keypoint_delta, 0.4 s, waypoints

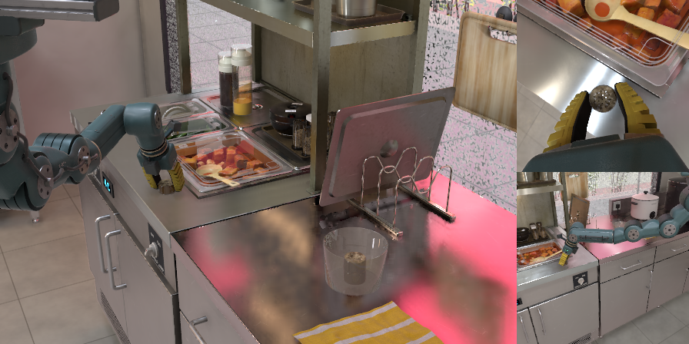R -231 738 1516, 12 90 42, 96 0 -28, 41. Base. Camera 753, 0 42 91, 100 1 0

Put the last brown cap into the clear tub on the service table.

R500496500509501497490501502
